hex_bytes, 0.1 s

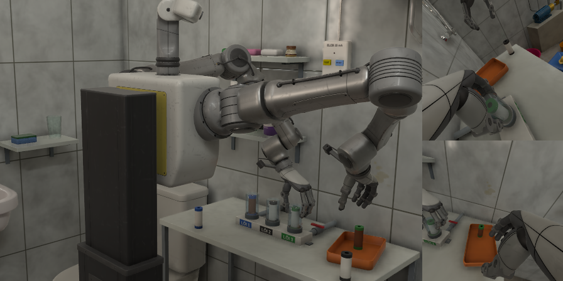R 407 461 1458, -22 92 32, 78 -3 62, 58, tips 13 14 134, 25 88 135, 6 88 135, -11 88 132. L 295 576 1716, -1 100 0, -75 0 66, 46, tips 13 -19 134, 26 -82 136, 6 -82 136, -11 -74 131. Base. Camera 1458, 0 19 98, 100 -1 0

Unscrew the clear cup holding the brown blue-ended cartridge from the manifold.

80080080080080080070E80080080080080080080080080080080080080080080080180374A8B07FE80D8018008008008017F38018007EE7FF800800800
